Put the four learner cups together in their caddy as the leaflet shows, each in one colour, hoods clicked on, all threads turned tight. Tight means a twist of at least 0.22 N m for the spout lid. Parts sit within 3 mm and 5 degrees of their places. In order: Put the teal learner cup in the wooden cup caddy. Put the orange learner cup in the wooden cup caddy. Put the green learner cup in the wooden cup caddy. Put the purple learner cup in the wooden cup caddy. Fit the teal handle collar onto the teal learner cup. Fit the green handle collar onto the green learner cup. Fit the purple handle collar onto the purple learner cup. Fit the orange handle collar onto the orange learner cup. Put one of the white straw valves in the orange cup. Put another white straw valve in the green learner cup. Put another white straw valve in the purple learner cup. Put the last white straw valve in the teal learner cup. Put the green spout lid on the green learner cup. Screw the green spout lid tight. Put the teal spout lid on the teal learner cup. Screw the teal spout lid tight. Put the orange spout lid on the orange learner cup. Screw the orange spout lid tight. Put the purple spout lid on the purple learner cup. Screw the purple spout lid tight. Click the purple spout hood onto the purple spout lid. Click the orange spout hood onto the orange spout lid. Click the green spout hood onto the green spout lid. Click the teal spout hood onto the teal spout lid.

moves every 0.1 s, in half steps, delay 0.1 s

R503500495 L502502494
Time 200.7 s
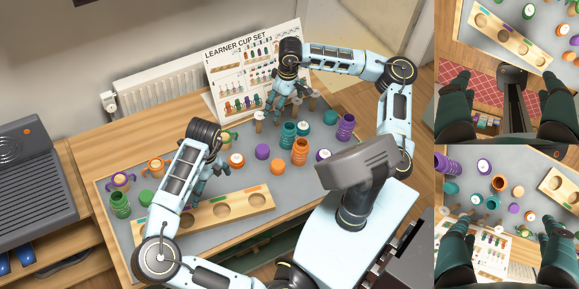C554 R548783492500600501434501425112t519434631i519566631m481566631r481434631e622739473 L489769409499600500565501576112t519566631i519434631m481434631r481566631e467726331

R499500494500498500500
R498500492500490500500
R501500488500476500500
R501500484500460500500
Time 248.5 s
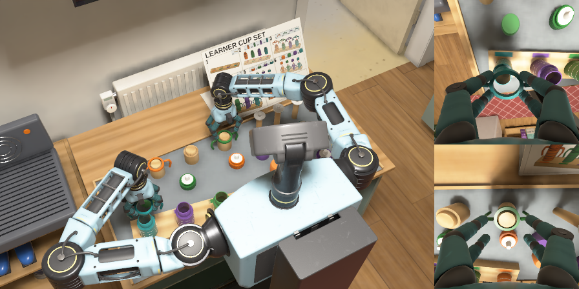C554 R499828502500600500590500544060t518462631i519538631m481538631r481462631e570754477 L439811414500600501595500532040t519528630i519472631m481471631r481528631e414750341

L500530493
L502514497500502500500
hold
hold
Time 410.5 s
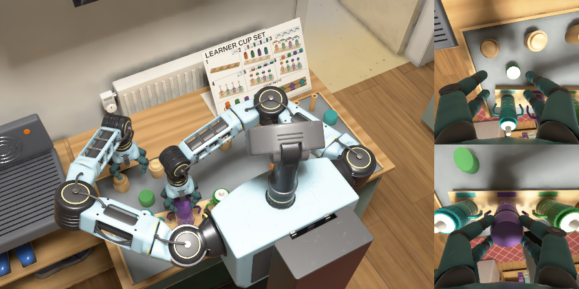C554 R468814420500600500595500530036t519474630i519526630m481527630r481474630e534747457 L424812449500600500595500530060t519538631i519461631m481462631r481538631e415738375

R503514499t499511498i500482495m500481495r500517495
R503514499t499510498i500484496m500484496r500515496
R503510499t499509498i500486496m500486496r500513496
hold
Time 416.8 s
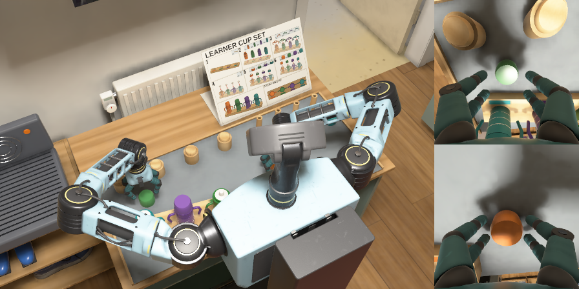C554 R547847475500600500595500533061t519462631i519538631m481538631r481462631e616758471 L432834443500600500595500530060t519538631i519461631m481462631r481538631e414745376

Rt499506500i500494501m500494501r500506500
Rt499512500i500488501m500488501r500512500
Rt500512500i500488501m500488501r500512500
Rt500512500i500488500m500488500r500512500
Rt500503499i500495499m500495499r500505499
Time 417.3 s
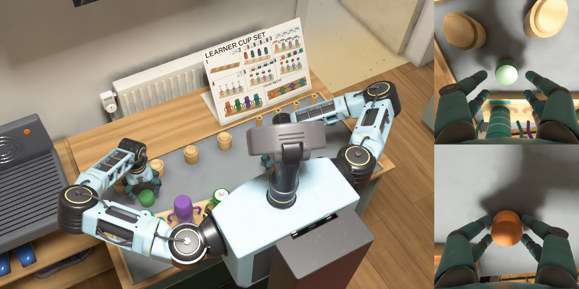C554 R547846475500600500595500533041t519472632i519529632m481529632r481471632e616758471 L432834443500600500595500530060t519538631i519461631m481462631r481538631e414745376

Rt500513495i500479493m500479493r500521493
Rt500524490i500463483m500463483r500536483
Rt500529487i500457477m500457477r500542477
R501496498t500527489
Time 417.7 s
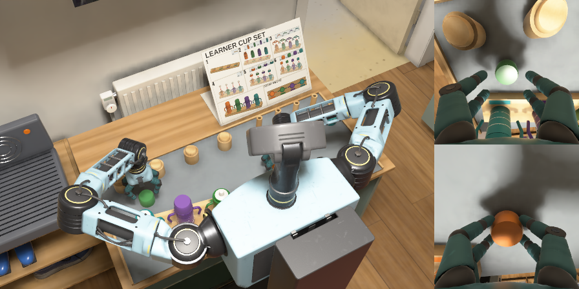C554 R547846475500600500595500533036t519475630i519527631m481527631r481474631e616758471 L432834443500600500595500530060t519538631i519461631m481462631r481538631e414745376

R501482498r500541479
R499462497r500540479
R499434497
R498410492
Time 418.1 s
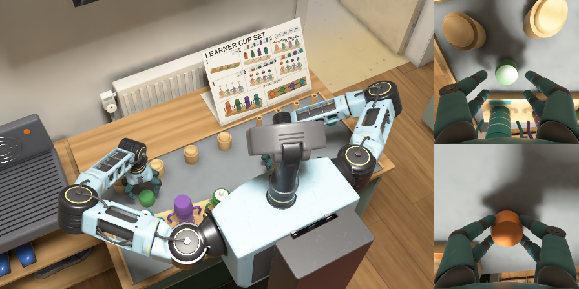C554 R547844475500600500595500532036t519476630i519527631m481526631r481474631e617757471 L432834443500600500595500530060t519538631i519461631m481462631r481538631e414745376

R488394478
R479388459
R466392439500502500500e482460509
R459398425
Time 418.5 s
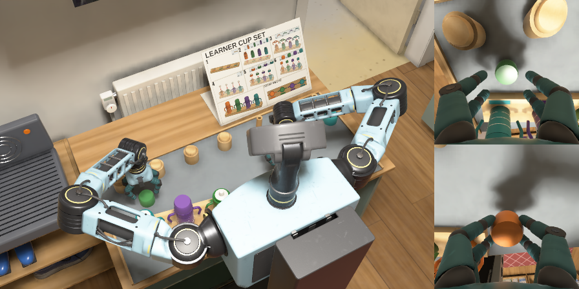C554 R545825471499600501595500532035t519476630i519527631m481526631r481474631e619751470 L432834443500600500595500530060t519538631i519461631m481462631r481538631e414745376

R454408414499502497500
R451416407
R448424405
R449432403
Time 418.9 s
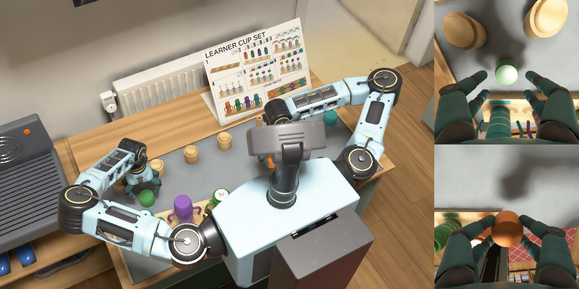C554 R537809457500600501595500531035t519476630i519527631m481526631r481474631e609743474 L432834443500600500595500530060t519538631i519461631m481462631r481538631e414745376

R452454410497502501500e416460518
R458476419
R470502444
R483518464
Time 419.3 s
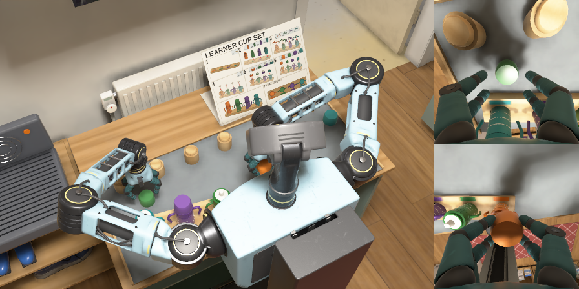C554 R529802444500600501595499531035t519476630i519527631m481526631r481474631e598738476 L432834443500600500595500530060t519538631i519461631m481462631r481538631e414745376

R494520484
hold
hold
hold
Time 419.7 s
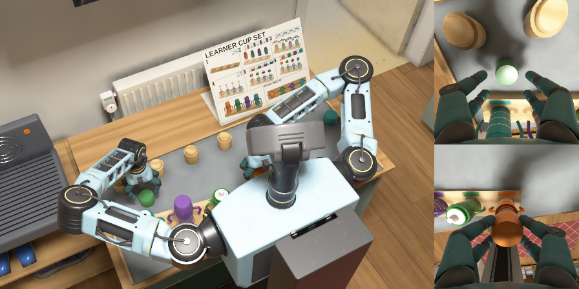C554 R527805439500600500595500530035t519476630i519527631m481526631r481474631e592739477 L432834443500600500595500530060t519538631i519461631m481462631r481538631e414745376

hold
R501516498
R501532498
R501542498
R501544498
